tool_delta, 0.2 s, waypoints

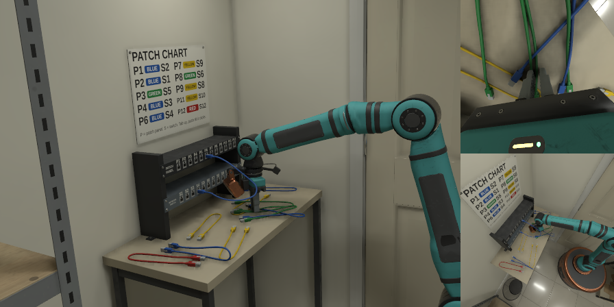R 55 579 1584, 1 100 0, 32 0 -95, 12. Camera 599, -1 23 97, 100 6 0

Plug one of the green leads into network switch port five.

R493500498500487500511
